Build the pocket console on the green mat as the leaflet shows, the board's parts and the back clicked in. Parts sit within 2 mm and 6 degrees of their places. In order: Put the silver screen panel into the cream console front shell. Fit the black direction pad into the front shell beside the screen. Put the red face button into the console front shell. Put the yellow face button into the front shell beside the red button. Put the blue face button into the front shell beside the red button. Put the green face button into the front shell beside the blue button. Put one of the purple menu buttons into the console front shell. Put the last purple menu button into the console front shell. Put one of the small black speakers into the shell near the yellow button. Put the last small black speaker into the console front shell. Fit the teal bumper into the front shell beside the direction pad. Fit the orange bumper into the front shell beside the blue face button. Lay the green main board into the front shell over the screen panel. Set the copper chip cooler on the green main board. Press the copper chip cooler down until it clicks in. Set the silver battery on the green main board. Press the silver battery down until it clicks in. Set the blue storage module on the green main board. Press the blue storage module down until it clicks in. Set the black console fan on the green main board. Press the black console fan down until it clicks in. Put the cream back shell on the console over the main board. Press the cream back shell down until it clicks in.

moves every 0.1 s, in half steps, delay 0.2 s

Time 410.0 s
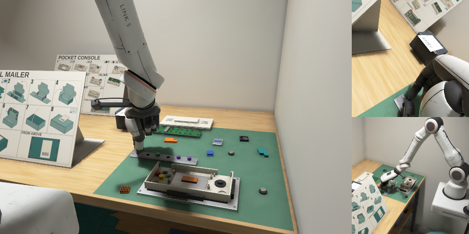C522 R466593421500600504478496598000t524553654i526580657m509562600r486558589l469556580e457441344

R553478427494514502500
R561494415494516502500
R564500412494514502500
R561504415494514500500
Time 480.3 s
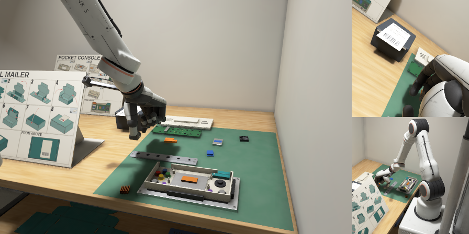C522 R469587431498600501532500595011t524544655i525590656m509562605r486557594l470555584e418437367

R514480507500498500500
R529462519501494497500
R543444528501492497500
R552434533501492497500
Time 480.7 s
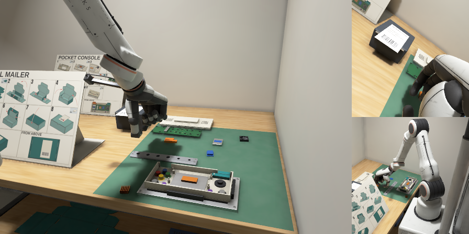C522 R471585433498600501530500595011t524544655i525590656m509562605r486557594l470555584e418437367

R560424537503490497500
R558424537503490497500
R549436532501492497500
R541446527501494497500
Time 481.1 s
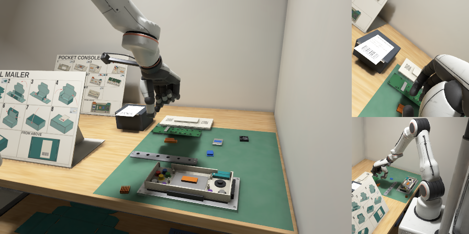C522 R484568441501600502522498597011t524544655i525590656m509562605r486557594l470555584e417435366

R522470513502496499500
hold
hold
hold
